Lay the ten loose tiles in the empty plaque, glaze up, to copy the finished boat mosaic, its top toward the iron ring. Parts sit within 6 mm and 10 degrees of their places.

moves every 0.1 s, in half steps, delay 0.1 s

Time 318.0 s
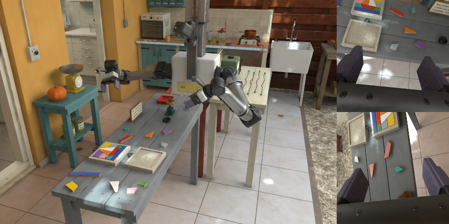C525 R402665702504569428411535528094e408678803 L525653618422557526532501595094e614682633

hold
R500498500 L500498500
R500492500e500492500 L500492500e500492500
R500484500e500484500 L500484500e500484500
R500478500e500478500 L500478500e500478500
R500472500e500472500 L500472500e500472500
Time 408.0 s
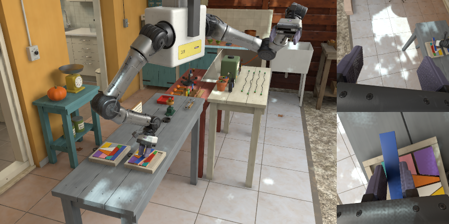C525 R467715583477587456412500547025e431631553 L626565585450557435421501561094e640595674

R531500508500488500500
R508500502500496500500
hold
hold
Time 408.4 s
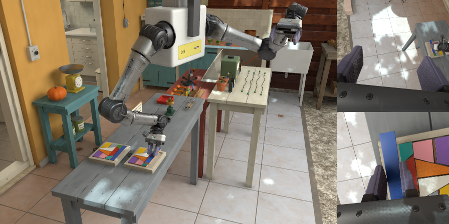C525 R476715585482587454407500536025e436635555 L626565585450557435421501561094e640595674

hold
hold
R504504511
R509508518
R510518520
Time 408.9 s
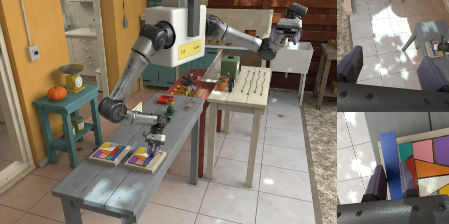C525 R476715586482587454407500536025e436635555 L626565585450557435421501561094e640595674

R508526514
R504526509
R503522505
R500514500
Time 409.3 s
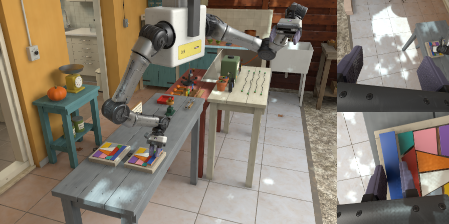C525 R478720589482587454407500537025e438639559 L626565585450557435421501561094e640595674

R500506500
R496502501
R495500503
R496500501
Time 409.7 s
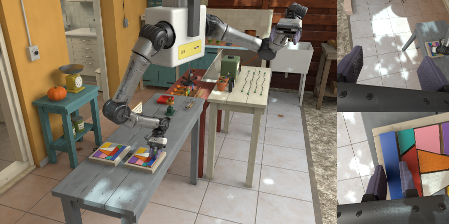C525 R478722589482587454407500537025e439639560 L626565585450557435421501561094e640595674

R498502500
R500506500502500509500
R502506500507500516500
R504506499506500513500
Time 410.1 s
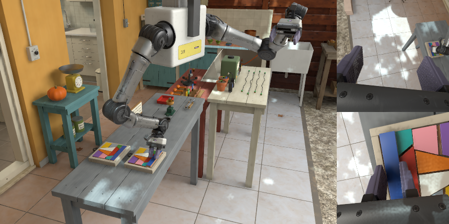C525 R477723590480587454407497536025e439639560 L626565585450557435421501561094e640595674

R500504498501500504510
R500502500500500500505
hold
hold
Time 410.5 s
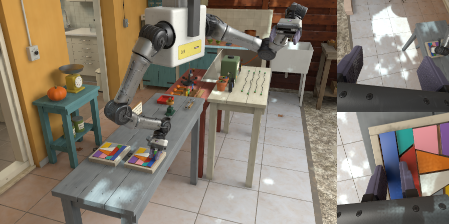C525 R477724590475586456407491536025e441640560 L626565585450557435421501561094e640595674

hold
hold
hold
hold
R498478500
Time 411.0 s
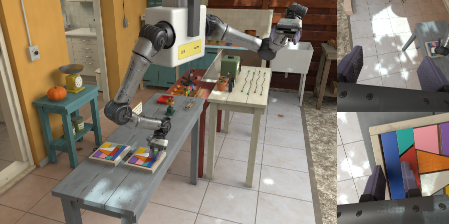C525 R477724589475586456407491536030e441640560 L626565585450557435421501561094e640595674

R498454500500500500540
R498430500500500500540
R500412500500500500540
R500400500500500500540
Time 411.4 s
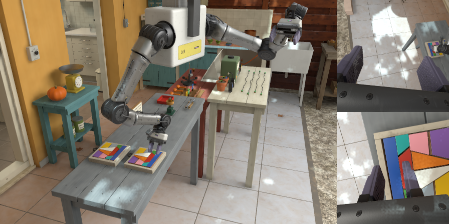C525 R477712590475587457407491536037e438638558 L626565585450557435421501561094e640595674

R500400500498500502540
R500412500498500502540e492484480
R500428500500500500534
R500450498
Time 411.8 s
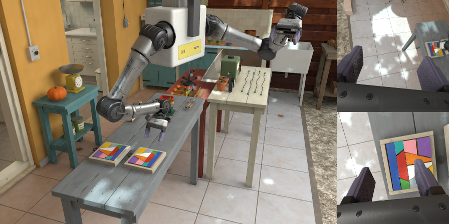C525 R477692590475586457407491536073e434633553 L626565585450557435421501561094e640595674

R500470500
R500486500
hold
hold
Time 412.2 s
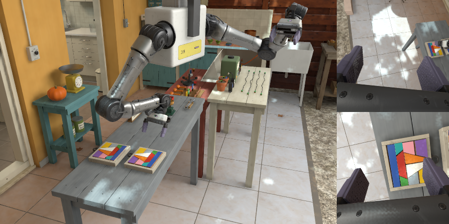C525 R477686590475587457407491536094e433631552 L626565585450557435421501561094e640595674

hold
hold
hold
hold
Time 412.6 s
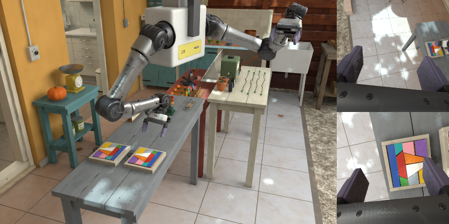C525 R477686590475586457407491536094e433632552 L626565585450557435421501561094e640595674

hold
hold
hold
hold
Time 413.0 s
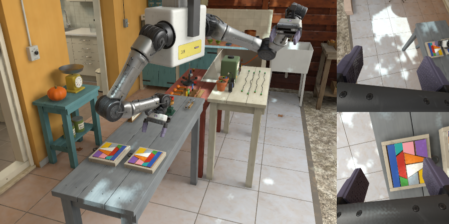C525 R477686590475586456407491536094e433632552 L626565585450557435421501561094e640595674

done
